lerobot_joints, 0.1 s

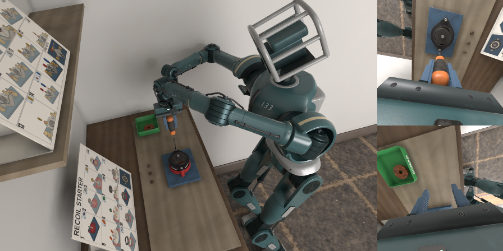R joints 73 75 -68 111 -93 96 -56, 404 -370 163, 1 0 -100, -100 -1 -1, 55. L joints 114 -21 -113 50 127 -85 152, 457 -150 234, -1 5 -100, 100 -3 -1, 29. Torso joints 403. Base. Camera 523 754 1030, -12 -74 -67, -97 24 -10
{"right_j1.pos": 72.8, "right_j2.pos": 75.0, "right_j3.pos": -67.8, "right_j4.pos": 110.9, "right_j5.pos": -92.5, "right_j6.pos": 96.4, "right_j7.pos": -55.6, "right_grip.pos": 50, "left_j1.pos": 114.4, "left_j2.pos": -20.8, "left_j3.pos": -112.8, "left_j4.pos": 50.2, "left_j5.pos": 127.0, "left_j6.pos": -85.2, "left_j7.pos": 151.9, "left_grip.pos": 26, "t1.pos": 403.1, "forward.pos": 0.0, "left.pos": 0.0, "turn_left.pos": 0.0}

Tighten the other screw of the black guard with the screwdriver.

{"right_j1.pos": 72.8, "right_j2.pos": 74.9, "right_j3.pos": -67.8, "right_j4.pos": 110.7, "right_j5.pos": -92.6, "right_j6.pos": 96.4, "right_j7.pos": -55.7, "right_grip.pos": 50, "left_j1.pos": 113.8, "left_j2.pos": -20.8, "left_j3.pos": -113.0, "left_j4.pos": 50.4, "left_j5.pos": 126.6, "left_j6.pos": -84.7, "left_j7.pos": 152.0, "left_grip.pos": 0, "t1.pos": 403.1, "forward.pos": 0.0, "left.pos": 0.0, "turn_left.pos": 0.0}
